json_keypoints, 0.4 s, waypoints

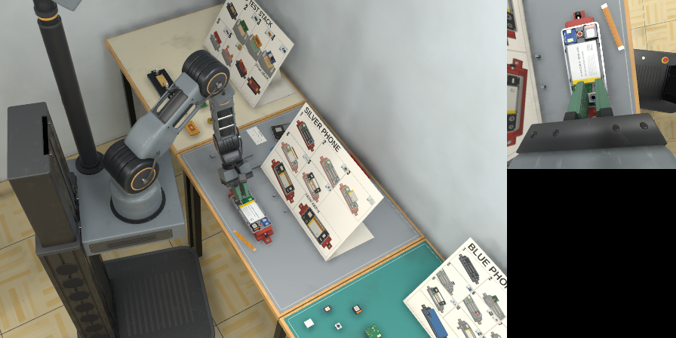R 387 50 73, 16 -54 -82, -96 -28 0, 15. Base. Camera 83 -931 1560, 20 57 -80, 97 -25 6
{"arm": {"points": [367.6, 115.1, 171.5, 403.3, 54.5, 72.7, 370.0, 44.9, 72.7]}, "base": [0.0, 0.0, 0.000]}

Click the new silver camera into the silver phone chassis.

{"arm": {"points": [361.3, 102.3, 158.5, 392.5, 40.3, 59.8, 366.9, 33.1, 59.8]}, "base": [-0.1, 0.0, 0.000]}
